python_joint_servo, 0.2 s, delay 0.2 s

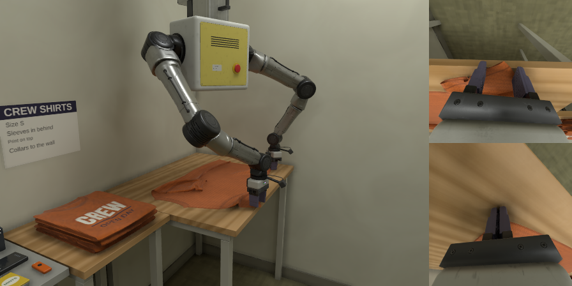R joints -56 54 -9 95 39 -31 -48, 22 -508 794, 1 1 -100, -91 42 -1, 3. L joints -45 4 -72 75 -47 -65 103, -241 -52 800, 0 1 -100, -20 98 0, 52. Torso joints 550. Base. Camera -979 863 1302, 72 -66 -21, -67 -74 1
right.servo_j([-0.977, 0.945, -0.149, 1.661, 0.681, -0.538, -0.834])
right.gripper.move(0.003)
left.servo_j([-0.777, 0.071, -1.258, 1.316, -0.813, -1.127, 1.789])
left.gripper.move(0.052)
torso.move(0.550)
base.move(0.000, 0.000, 0.000)

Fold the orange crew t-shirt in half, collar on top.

right.servo_j([-0.972, 0.941, -0.152, 1.656, 0.677, -0.541, -0.835])
right.gripper.move(0.004)
left.servo_j([-0.769, 0.061, -1.255, 1.283, -0.812, -1.111, 1.795])
left.gripper.move(0.048)
